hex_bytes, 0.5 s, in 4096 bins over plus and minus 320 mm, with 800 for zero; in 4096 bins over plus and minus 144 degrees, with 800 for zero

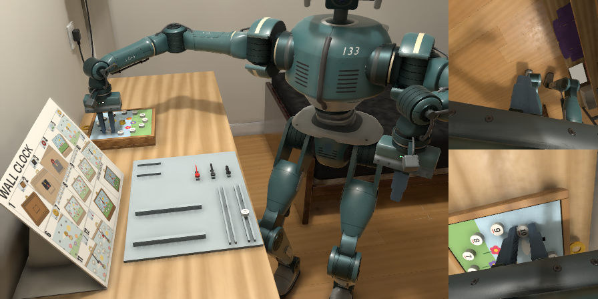R -403 635 1194, 0 100 1, -99 0 -14, 18. L 352 542 692, 0 100 1, -83 0 55, 0. Base. Camera 690, -1 52 85, 100 3 0

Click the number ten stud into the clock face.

80180083E800800800FFF800800800800800800FFF800800800
